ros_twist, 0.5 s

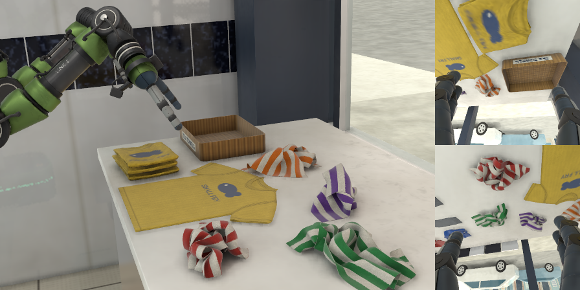R 619 -203 340, 53 1 -85, -1 100 1, 126, tips 0 -75 146, 12 74 147, -12 74 147. L 519 457 313, 47 0 -88, 7 100 4, 126, tips 0 75 145, 12 -74 147, -12 -74 147. Base. Camera 576 -1395 644, 11 95 -30, 99 -13 -5

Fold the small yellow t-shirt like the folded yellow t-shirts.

right_twist: {linear: {x: -0.002, y: 0.004, z: 0.002}, angular: {x: 0.00, y: 0.00, z: 0.00}}
right_gripper: {position: 0.126}
right_thumb: {thumb_x: 0.000, thumb_y: 0.000, thumb_z: 0.000}
right_index: {index_x: 0.000, index_y: 0.000, index_z: 0.000}
right_middle: {middle_x: 0.000, middle_y: 0.000, middle_z: 0.000}
left_twist: {linear: {x: -0.002, y: 0.004, z: -0.001}, angular: {x: 0.00, y: 0.00, z: 0.00}}
left_gripper: {position: 0.126}
left_thumb: {thumb_x: 0.000, thumb_y: 0.000, thumb_z: 0.000}
left_index: {index_x: 0.000, index_y: 0.000, index_z: 0.000}
left_middle: {middle_x: 0.000, middle_y: 0.000, middle_z: 0.000}
cmd_vel: {linear: {x: -0.039, y: 0.018}, angular: {z: 0.354}}
